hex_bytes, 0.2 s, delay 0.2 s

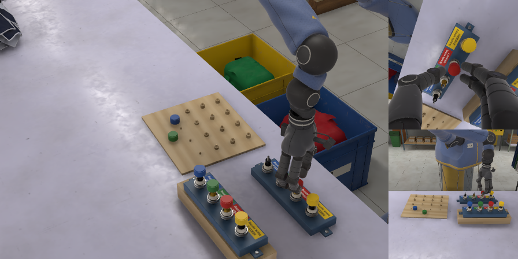R 212 1123 1202, 1 100 0, -57 0 -82, 32, tips 0 -28 176, 15 27 178, -15 27 178. Base. Camera 2124, -3 62 78, 100 4 0

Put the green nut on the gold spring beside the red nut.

6768816417F680475DC6A80080080080080D7FB800800800800800800
